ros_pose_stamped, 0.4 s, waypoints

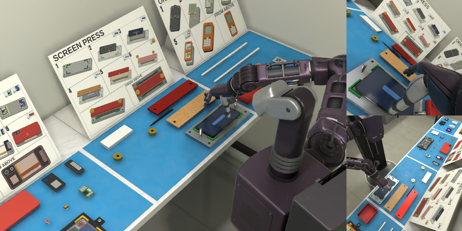R 511 -229 64, 2 1 -100, 98 21 2, 79, tips 12 -7 104, 20 84 106, 5 86 105, -8 34 55, -18 33 50. Base. Camera -378 609 1105, 60 -45 -66, -59 -81 0
pose: {position: {x: 0.5112, y: -0.2293, z: 0.0639}, orientation: {x: 0.628, y: 0.779, z: 0.008, w: 0.006}}
gripper: {position: 0.0794}
thumb: {thumb_x: 0.0125, thumb_y: -0.0069, thumb_z: 0.1043}
index: {index_x: 0.0195, index_y: 0.0842, index_z: 0.1059}
middle: {middle_x: 0.0053, middle_y: 0.0861, middle_z: 0.1054}
ring: {ring_x: -0.0084, ring_y: 0.0343, ring_z: 0.0549}
little: {little_x: -0.0182, little_y: 0.0334, little_z: 0.0497}
base: {forward: 0.0000, left: 0.0000, turn_left: 0.000}

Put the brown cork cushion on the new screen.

pose: {position: {x: 0.5951, y: -0.2095, z: 0.0590}, orientation: {x: 0.627, y: 0.779, z: 0.007, w: 0.006}}
gripper: {position: 0.0700}
thumb: {thumb_x: 0.0124, thumb_y: -0.0030, thumb_z: 0.1050}
index: {index_x: 0.0196, index_y: 0.0825, index_z: 0.1055}
middle: {middle_x: 0.0053, middle_y: 0.0811, middle_z: 0.1054}
little: {little_x: -0.0180, little_y: 0.0334, little_z: 0.0498}
